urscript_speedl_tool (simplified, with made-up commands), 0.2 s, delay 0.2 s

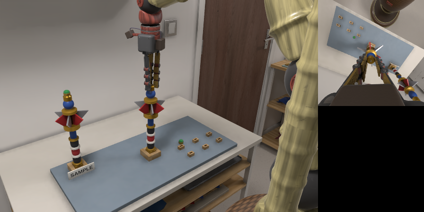R -27 362 908, 0 100 0, -41 0 -91, 26. Base. Camera 1471, 0 44 90, 100 -1 0

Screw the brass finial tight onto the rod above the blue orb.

speedl(in_tool([-0.002, 0.000, 0.000, 0.00, -0.01, 0.01]), a=5)
rq_move(185)
set_base([0.000, 0.000, 0.00])
